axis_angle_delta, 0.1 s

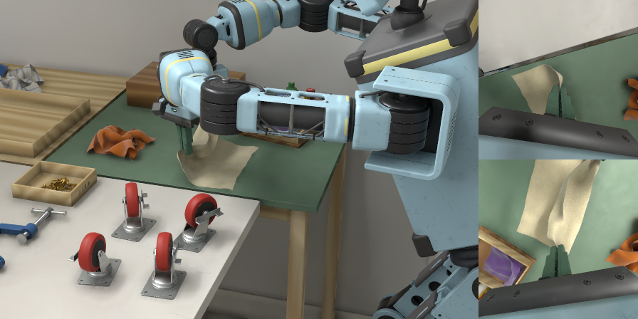R 596 -80 953, -9 0 -100, 75 66 -7, 2. L 581 87 933, -9 -1 -100, 91 -40 -8, 2. Base. Camera -161 1634 1748, 33 -84 -44, -93 -37 1

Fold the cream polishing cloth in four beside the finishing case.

right position: -0.9 -0.1 -0.9; rotation: -0.11 0.99 0.00 2.4; gripper: 0.0
left position: -0.6 -0.1 -0.6; rotation: -0.11 0.99 0.00 2.4; gripper: 0.0
base: 0.0 0.0 0.0
